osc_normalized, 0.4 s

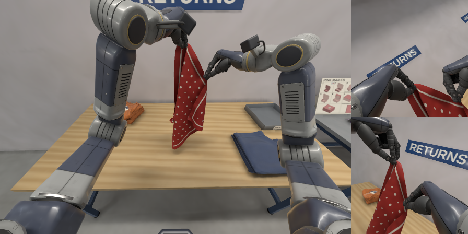R 564 -125 1294, 30 50 -81, 86 22 46, 0, tips 15 44 125, 24 46 124, 6 53 128, -10 43 55, -22 42 50. L 572 -27 1402, 65 -34 -68, -62 29 -73, 0, tips 13 -41 124, 23 -43 123, 9 -53 126, -10 -43 56, -22 -42 51. Base. Head 0 40. Camera 120 -1 1465, 76 0 -65, 0 -100 0

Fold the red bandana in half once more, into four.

[0.033, 0.061, -0.013, 0.035, 0.033, 0.026, 1.00, 0.000, 0.000, 0.000, 0.000, 0.000, 0.000, 0.000, 0.000, 0.000, 0.000, 0.000, 0.000, 0.000, 0.000, 0.000, 0.027, 0.028, 0.046, 0.015, -0.032, -0.010, 1.00, 0.000, 0.000, 0.000, 0.000, 0.000, 0.000, 0.000, 0.000, 0.000, 0.000, 0.000, 0.000, 0.000, 0.000, 0.000, 0.000, 0.000, 0.000, 0.000, 0.000]
